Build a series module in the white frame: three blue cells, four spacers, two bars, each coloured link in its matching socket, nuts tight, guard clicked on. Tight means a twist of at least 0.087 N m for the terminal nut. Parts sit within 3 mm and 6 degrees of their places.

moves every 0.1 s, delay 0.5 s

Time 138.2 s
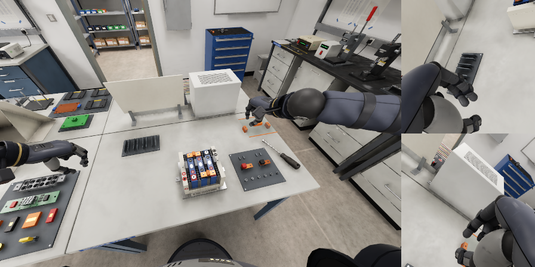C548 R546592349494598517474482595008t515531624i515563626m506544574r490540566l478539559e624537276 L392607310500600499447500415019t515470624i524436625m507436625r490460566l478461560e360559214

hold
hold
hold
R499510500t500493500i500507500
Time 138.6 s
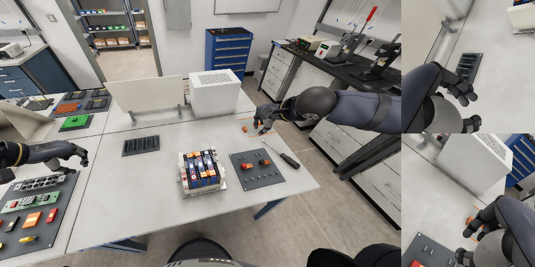C548 R551595341499600502479498598008t515531624i515563626m506544574r490540566l478539559e626538273 L392607310500600499447500415019t515470624i524436625m507436625r490460566l478461560e360559214

R499522499
R500535499501500500500t500494500i500506500
R500545500
R500551500501500501500
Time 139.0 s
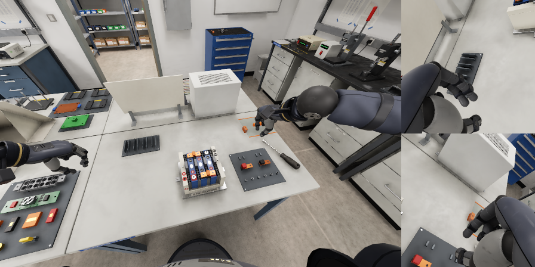C548 R552595340500600500479500598008t515531624i515563626m506544574r490540566l478539559e626538273 L392607310500600499447500415019t515470624i524436625m507436625r490460566l478461560e360559214

R500552499
R500553499e496517511
R500553499501500500500e493519512 Le500500500
R500550499502500500500e493522511
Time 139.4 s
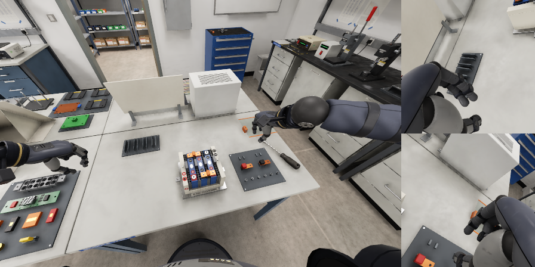C548 R552604340500600500479500598017t515524624i515569626m506544575r490540566l478539559e626541274 L392607310500600499447500415019t515470624i524436625m507436625r490460566l478461560e360559214

R500545499e493521510
R500534499
R500523500
R500511500
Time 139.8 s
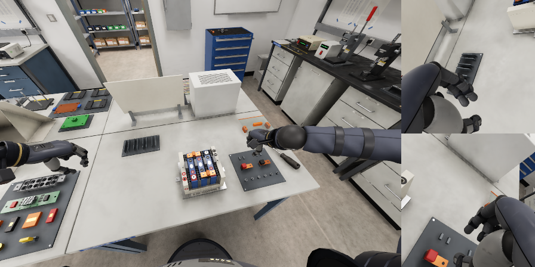C548 R552627340500600501479499598018t515524624i515570626m506544575r490540566l478539559e624549279 L392607310500600499447500415019t515470624i524436625m507436625r490460566l478461560e360559214

R500503500
hold
hold
R501509499
